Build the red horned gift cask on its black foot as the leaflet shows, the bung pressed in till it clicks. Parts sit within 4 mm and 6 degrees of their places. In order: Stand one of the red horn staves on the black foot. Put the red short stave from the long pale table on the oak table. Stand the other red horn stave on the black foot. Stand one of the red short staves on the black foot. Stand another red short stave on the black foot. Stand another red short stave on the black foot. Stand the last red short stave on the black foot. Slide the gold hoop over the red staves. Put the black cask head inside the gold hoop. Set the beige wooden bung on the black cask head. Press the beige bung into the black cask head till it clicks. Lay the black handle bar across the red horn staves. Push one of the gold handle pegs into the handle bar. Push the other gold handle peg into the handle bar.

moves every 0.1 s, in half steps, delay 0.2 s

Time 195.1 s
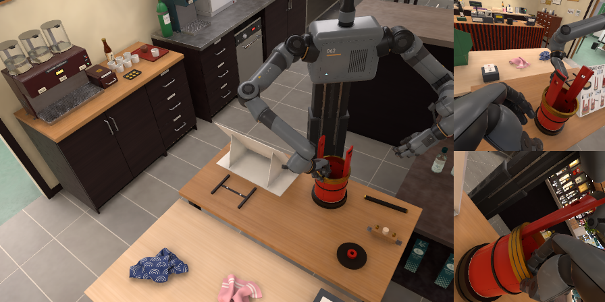C543 R569790505536592485561489578000t517538623i524555624m506555624r486542557e496706554 L643753506465574558571480568033t517478624i526429624m506429625r487460566e710731574

R498498501
R500492500
R500486500
R501488502e499488496
Rt503527488m500484491
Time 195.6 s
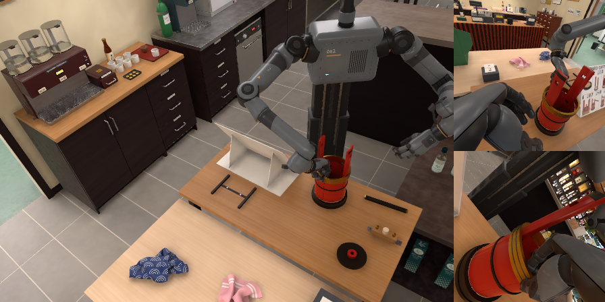C543 R569789505536592485561489578000t518538623i524555624m506555625r486542557e496705555 L643753505465573558571480568033t517478624i526429624m506429625r487460566e710732574

hold
hold
R503494501497500503500
R506488505492500507500
R504494505494500506500
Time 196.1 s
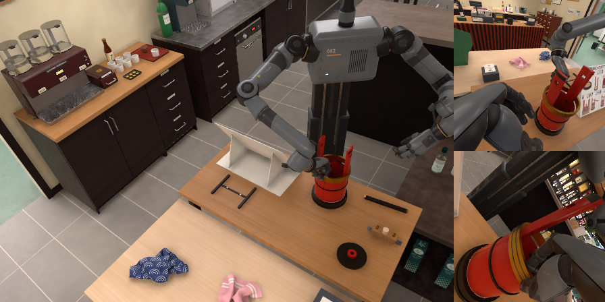C543 R569787505535592485561490578000t517538623i524555624m506555625r486542557e495704554 L643753505465574558571480568033t517478624i526429624m506429625r487460566e710731574

R501504504
R500508500
R499508498
R497506497
R496502495
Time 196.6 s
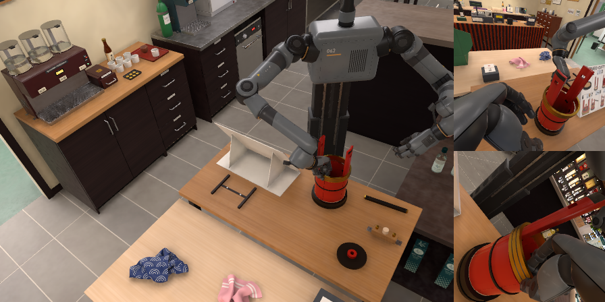C543 R570787505532593481561495579000t517538623i524555624m506555625r486542557e495702555 L643753505465574558571480568033t517478624i526429624m506429625r487460566e710731574

R497502497501500497500
R497506499505500496500
R500508500505500496500
R499508498505500496500
R497508499
